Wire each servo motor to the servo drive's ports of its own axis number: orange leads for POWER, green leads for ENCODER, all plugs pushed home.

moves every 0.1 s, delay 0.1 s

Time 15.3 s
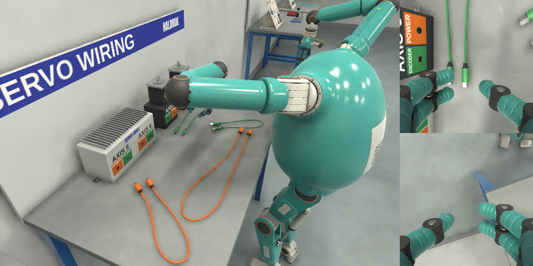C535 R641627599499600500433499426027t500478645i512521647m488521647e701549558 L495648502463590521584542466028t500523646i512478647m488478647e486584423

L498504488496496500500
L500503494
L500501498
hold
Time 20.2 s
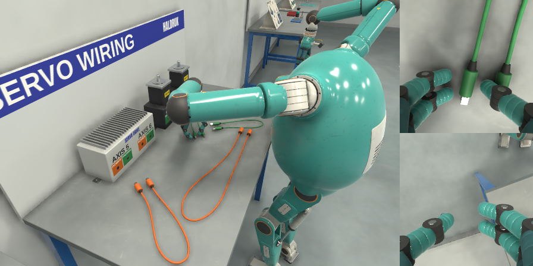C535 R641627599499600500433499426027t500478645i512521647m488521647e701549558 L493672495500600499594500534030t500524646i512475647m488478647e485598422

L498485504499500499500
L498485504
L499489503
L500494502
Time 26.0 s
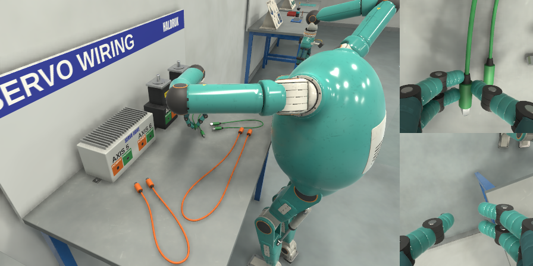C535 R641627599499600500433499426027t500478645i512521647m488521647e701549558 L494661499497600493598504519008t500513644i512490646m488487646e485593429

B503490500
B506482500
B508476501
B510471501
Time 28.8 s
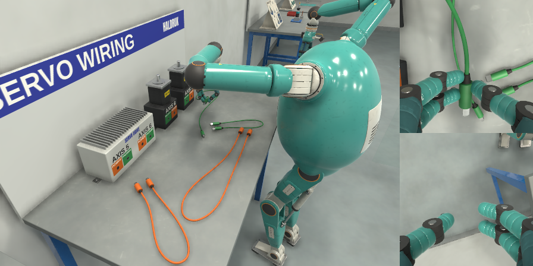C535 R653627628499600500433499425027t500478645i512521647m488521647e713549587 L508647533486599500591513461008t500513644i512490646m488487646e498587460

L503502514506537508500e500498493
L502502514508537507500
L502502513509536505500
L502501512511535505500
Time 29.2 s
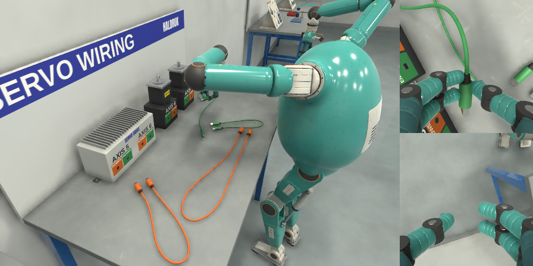C535 R653627628499600500433499425027t500478645i512521647m488521647e713549587 L509648539481596520555527421008t500513644i512490646m488487646e498586457

L502501511514533506500
L501502509520530506500
L501502507525526505500
L500502506529522503500e510508455
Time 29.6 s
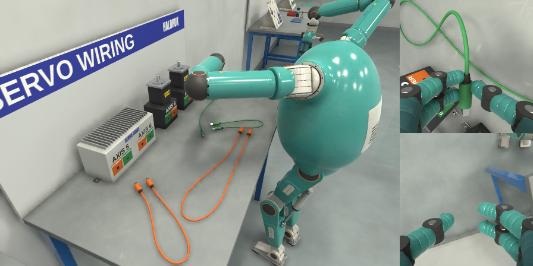C535 R653627628499600500433499425027t500478645i512521647m488521647e713549587 L510648545491586550512551415008t500513644i512490646m488487646e498590445

L500502505531519501500
L499502503524514500500
L498501502516509499500
L498502502512507498500
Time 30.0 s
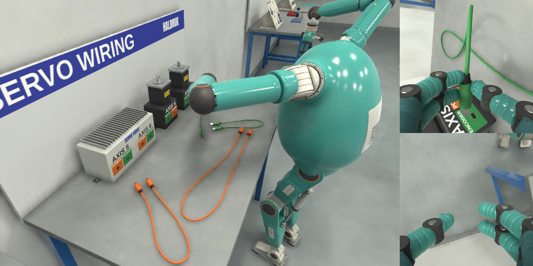C535 R653627628499600500433499425027t500478645i512521647m488521647e713549587 L511648547507561579492579439008t500513644i512490646m488487646e502593430

L499502502510506498500
L498502503510506499500
L497504503511506499500
L494508505511508498500
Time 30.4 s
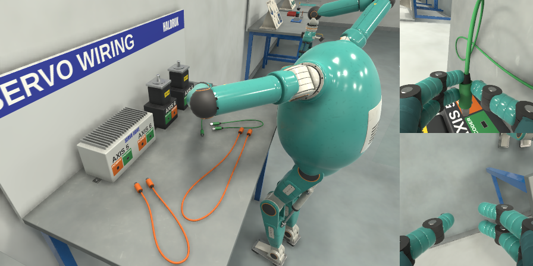C535 R653627628499600500433499425027t500478645i512521647m488521647e713549587 L511649549516548586490588453008t500513644i512490646m488487646e503596427

L492510505512509498500
L488513506512508498500
L482519507509507498500
L479522509505506499500
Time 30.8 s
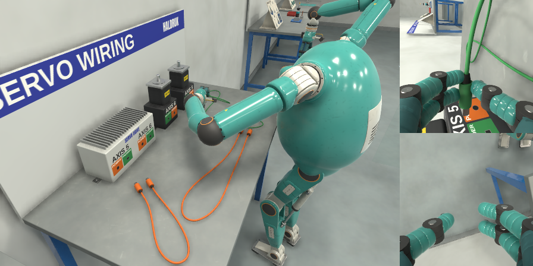C535 R653627628499600500433499425027t500478645i512521647m488521647e713549587 L507654551529532590489595470008t500513644i512490646m488487646e509621427

L480520509503504499500
L483514508502502500500
L488508506501501500500
L492504504
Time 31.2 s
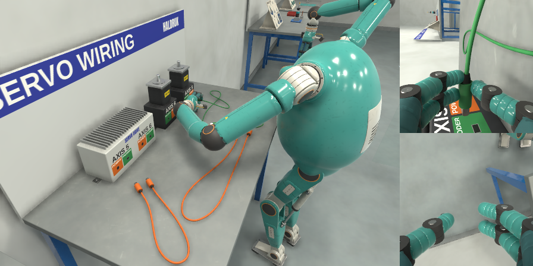C535 R653627628499600500433500425027t500478645i512521647m488521647e713549587 L499661555534528590489596475008t500513644i512490646m488487646e512633436

hold
hold
hold
hold
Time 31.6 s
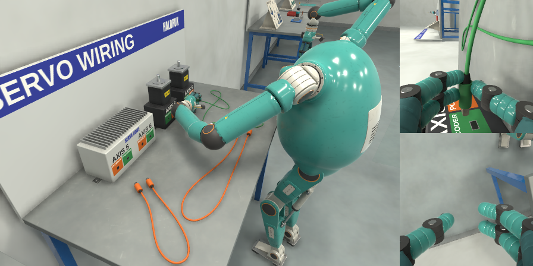C535 R653627628499600500433499425027t500478645i512521647m488521647e713549587 L498662556535528590489596475008t500513644i512490646m488487646e512634438

L497503501
L494506502499500500500
L492508503
L490508504
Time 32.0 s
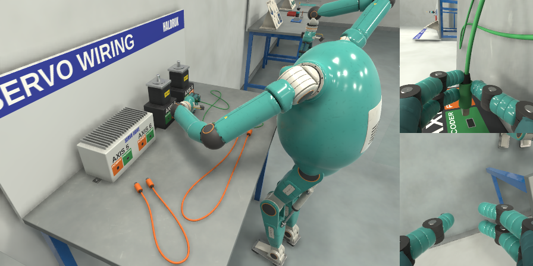C535 R653627628499600500433499425027t500478645i512521647m488521647e713549587 L496663556535528589489596474008t500513644i512490646m488487646e512635439

L491506503
L494502503
hold
L499500500
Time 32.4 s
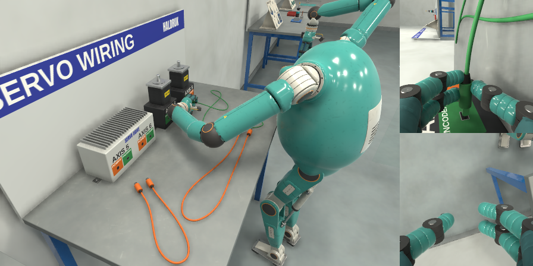C535 R653627628499600500433499425027t500478645i512521647m488521647e713549587 L493666558535528589489596474008t500513644i512490646m488487646e511636443

hold
hold
hold
L499500501
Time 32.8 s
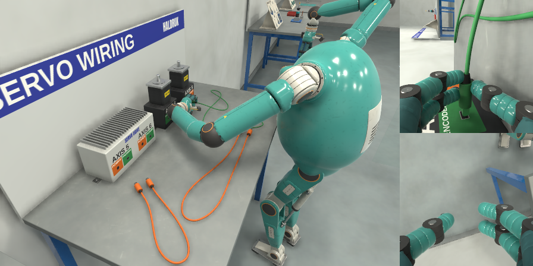C535 R653627628499600500433499425027t500478645i512521647m488521647e713549587 L493666557535528589489596474008t500513644i512490646m488487646e511636443

L498500501500501500500
L498500501
L497500501
L496500502500499501500
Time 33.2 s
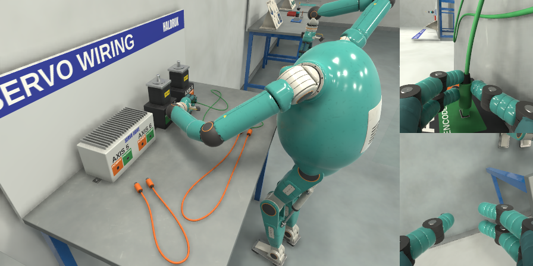C535 R653627628499600500433499425027t500478645i512521647m488521647e713549587 L492666558536528589489596474008t500513644i512490646m488487646e511636444

L496500503e498497501
L498500502500499500500e499497500
hold
hold
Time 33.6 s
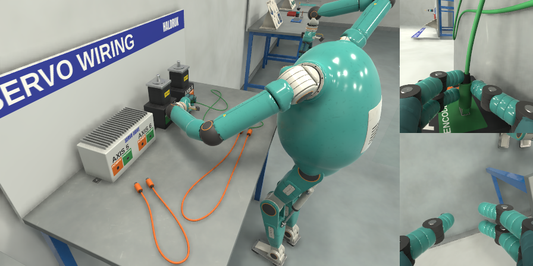C535 R653627628499600500433499425027t500478645i512521647m488521647e713549587 L491666558534529589488596474008t500513644i512490646m488486646e511635445

hold
hold
L496500502501498501500
L494500503501497501500
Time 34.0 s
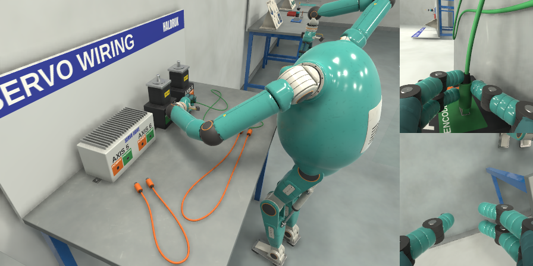C535 R653627628499600500433499425027t500478645i512521647m488521647e713549587 L491666559534529590488596474008t500513644i512490646m488486646e511635445

L493500503
L492499503
L491499504
L489500504
